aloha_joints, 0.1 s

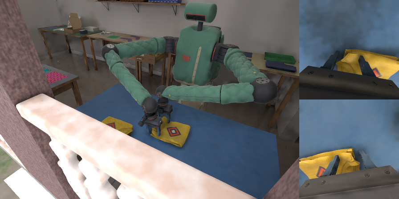R joints 95 27 -111 98 97 -65 -112, 759 4 18, -5 13 -99, 0 -99 -13, 62. L joints 92 27 -108 117 80 -81 91, 623 6 18, 5 13 -99, 0 99 13, 61. Torso joints 619. Base. Camera 1367 323 725, -72 -42 -56, -51 86 1
[1.604, 0.471, -1.888, 2.037, 1.396, -1.422, 1.592, 0.56, 1.651, 0.469, -1.935, 1.719, 1.687, -1.127, -1.948, 0.56, 0.619, 0.000, 0.000, 0.000]

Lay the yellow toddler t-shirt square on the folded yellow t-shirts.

[1.607, 0.468, -1.897, 2.032, 1.402, -1.439, 1.588, 0.41, 1.640, 0.473, -1.925, 1.719, 1.686, -1.107, -1.953, 0.42, 0.618, 0.000, 0.000, 0.000]
